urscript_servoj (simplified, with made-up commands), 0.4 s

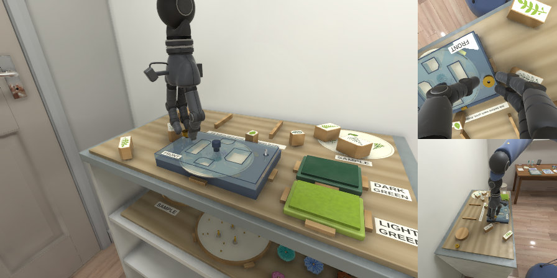R joints 117 41 -123 118 -69 11 95, 675 -233 75, -1 0 -100, 37 93 0, 32, tips 0 -28 176, 15 26 178, -15 27 178. Torso joints 611. Camera 321 -587 276, 70 57 -43, 61 -79 -5
servoj([2.0454, 0.7198, -2.1425, 2.0573, -1.1969, 0.2003, 1.6535])
rq_move(202)
set_thumb([0.000, -0.028, 0.176])
set_index([0.015, 0.026, 0.178])
set_middle([-0.015, 0.027, 0.178])
set_torso([0.611])

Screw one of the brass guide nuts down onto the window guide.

servoj([2.0829, 0.6983, -2.2001, 2.0563, -1.1485, 0.2134, 0.8599])
rq_move(201)
